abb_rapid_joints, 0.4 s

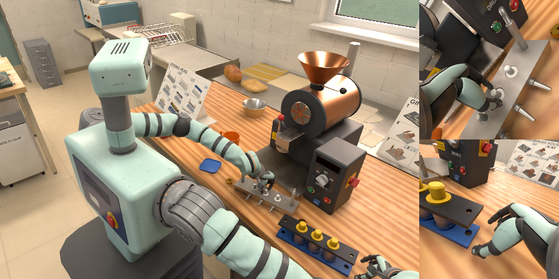R joints 17 65 -15 49 143 -77 -19, 426 -541 35, -6 54 -84, 99 11 0, 37, tips 13 5 105, 12 73 106, 6 37 62. L joints 79 5 -85 68 61 -76 102, 492 -138 50, 0 0 -100, -97 22 0, 15, tips 13 -20 105, 13 -58 106, 5 -37 58. Torso joints 345. Base. Camera -247 -559 870, 58 58 -57, 70 -71 -1
T_ROB_R: MoveAbsJ [16.6,65.2,-14.8,49.3,143.3,-76.5,-19.1], vmax, fine, tool0;
T_ROB_R: g_MoveTo 37.1;
T_ROB_R: Set_thumb [12.7,5.3,104.5];
T_ROB_R: Set_index [12.5,73.1,105.6];
T_ROB_R: Set_middle [5.6,37.0,61.8];
T_ROB_L: MoveAbsJ [78.9,4.9,-85.4,68.0,61.5,-76.0,102.0], vmax, fine, tool0;
T_ROB_L: g_MoveTo 14.9;
T_ROB_L: Set_thumb [13.0,-19.9,105.0];
T_ROB_L: Set_index [12.6,-58.1,105.5];
T_ROB_L: Set_middle [5.4,-36.8,57.9];
Set_torso [345.5];
Set_base [0.0,0.0,0.0];

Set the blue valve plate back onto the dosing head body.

T_ROB_R: g_MoveTo 36.7;
T_ROB_R: Set_thumb [12.8,5.7,104.5];
T_ROB_R: Set_index [12.6,73.8,105.6];
T_ROB_R: Set_middle [5.6,37.0,62.0];
T_ROB_L: MoveAbsJ [79.3,5.3,-85.1,68.7,61.9,-76.6,102.2], vmax, fine, tool0;
T_ROB_L: g_MoveTo 16.9;
T_ROB_L: Set_thumb [13.0,-19.4,104.9];
T_ROB_L: Set_index [13.0,-59.0,105.3];
T_ROB_L: Set_middle [5.4,-37.8,60.9];
Set_base [-0.1,0.1,0.0];
